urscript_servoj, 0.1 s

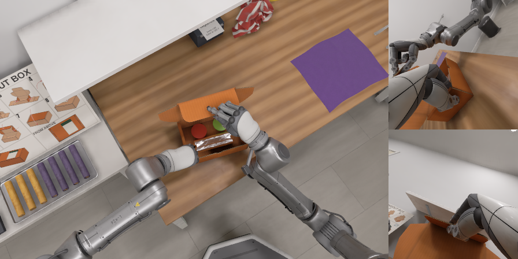R joints 14 8 -28 106 -36 -2 54, 637 2 210, 77 59 -25, 24 10 97, 0, tips 17 42 134, 19 56 136, 7 48 67, -11 47 60. L joints 42 58 -56 126 62 -43 -24, 563 107 54, 37 -13 -92, 0 99 -14, 0, tips 17 -43 133, 17 -62 135, 7 -48 68, -12 -47 60. Torso joints 719. Base. Camera 282 128 1136, 32 -6 -95, -27 -96 -3
servoj([0.2477, 0.1463, -0.4827, 1.8581, -0.6219, -0.0304, 0.9484]) # right
rq_move(255) # right
set_thumb([0.017, 0.042, 0.134]) # right
set_index([0.019, 0.056, 0.136]) # right
set_middle([0.007, 0.048, 0.067]) # right
set_ring([-0.011, 0.047, 0.060]) # right
servoj([0.7254, 1.0079, -0.9739, 2.1998, 1.0772, -0.7435, -0.4173]) # left
rq_move(255) # left
set_thumb([0.017, -0.043, 0.133]) # left
set_index([0.017, -0.062, 0.135]) # left
set_middle([0.007, -0.048, 0.068]) # left
set_ring([-0.012, -0.047, 0.060]) # left
set_torso([0.719])
set_base([0.000, 0.000, 0.0000])

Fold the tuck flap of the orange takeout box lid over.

servoj([0.2422, 0.1505, -0.4850, 1.8570, -0.6190, -0.0308, 0.9503]) # right
set_thumb([0.017, 0.041, 0.134]) # right
set_index([0.019, 0.057, 0.136]) # right
servoj([0.7243, 1.0065, -0.9735, 2.1972, 1.0754, -0.7422, -0.4161]) # left
set_thumb([0.027, -0.064, 0.124]) # left
set_index([0.021, -0.040, 0.127]) # left
set_base([0.000, 0.000, -0.0002])
